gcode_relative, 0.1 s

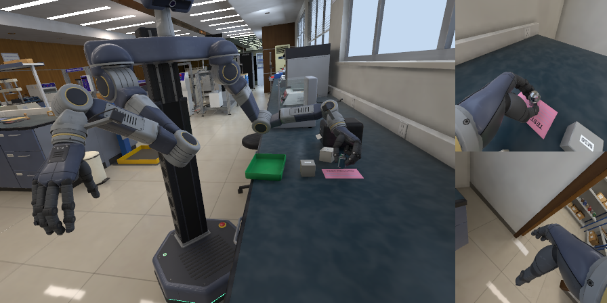R 400 -380 171, 0 0 -100, 88 -47 0, 96, tips 15 -12 123, 21 106 124, 4 106 125, -13 107 122, -28 104 102. L 497 422 54, 13 -61 -79, -98 -21 0, 20, tips 15 -28 124, 23 -64 126, 6 -62 125, -10 -43 56, -22 -41 51. Camera 908 -315 417, -80 48 -36, 54 83 -10

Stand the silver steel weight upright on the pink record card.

T2 G91 G1 X0.2 Y0.4 Z-5.4 A1.1 B-0.9 C-0.3 S4.9
